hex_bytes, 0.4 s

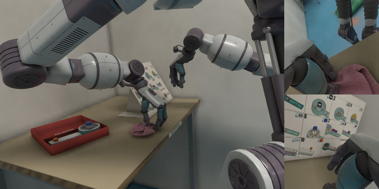R 176 198 1111, 0 100 1, -38 -1 92, 32, tips 22 32 153, 30 84 155, 6 84 154. L 16 331 892, -14 99 7, -91 -15 39, 12, tips 22 -42 154, 30 -75 155, 6 -74 154. Base. Camera 358, -2 21 98, 100 8 0

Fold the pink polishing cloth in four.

800800800800800800BB48008008008008008008008008007F180A81871C801802E5D800800800800800800800800800800800800
